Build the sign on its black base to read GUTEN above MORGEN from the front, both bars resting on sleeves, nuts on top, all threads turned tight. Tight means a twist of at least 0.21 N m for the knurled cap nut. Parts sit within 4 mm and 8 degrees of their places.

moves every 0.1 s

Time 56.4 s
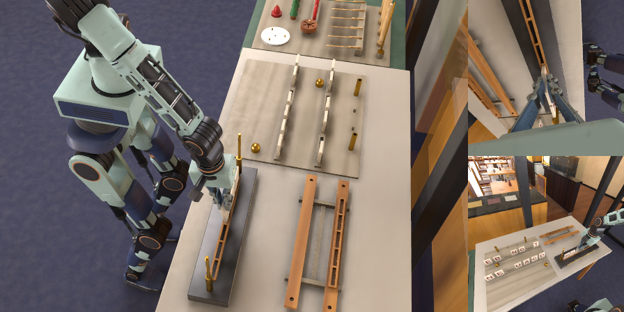C551 R497756425513599506403512520007e433624447

hold
R500502499499500502500
R502503500498500505500
R504504501497500508500
R505504502496500509500
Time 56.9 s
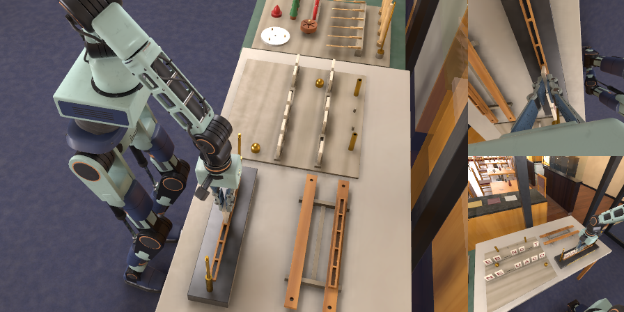C551 R498758425505600503402505520007e438624448

R504504502497500508500
R503503501498500506500
R502502501
R501501500499500500500
hold
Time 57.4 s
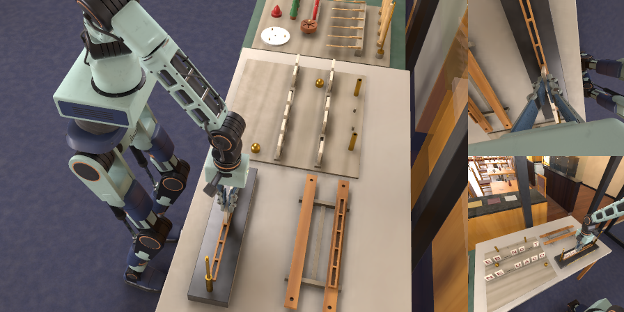C551 R499758426498600500402499520007e446625450

hold
R501501500500500500519
hold
hold
hold
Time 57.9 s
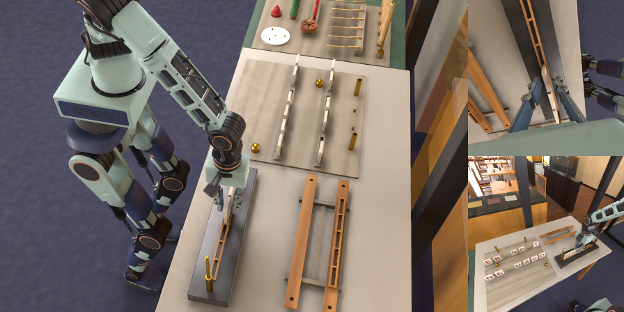C551 R499759426499600500402499520026e446625450

hold
hold
R500491500
R501482502
R506480508
R514482515
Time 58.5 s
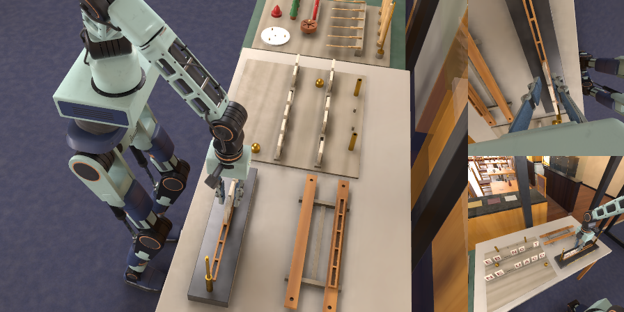C551 R501752428499600500402499520026e445622453

R525487526
R534490536
R538494542
R539496542
R538499543e526505508
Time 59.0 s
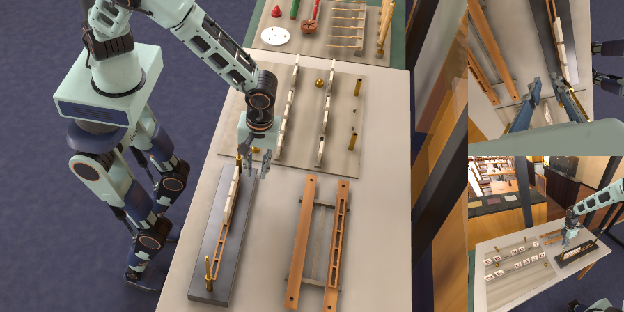C551 R520748448499600499402499520026e455620460

R538501543
R538502542500501500500
R537503543
R537504544
R536504544
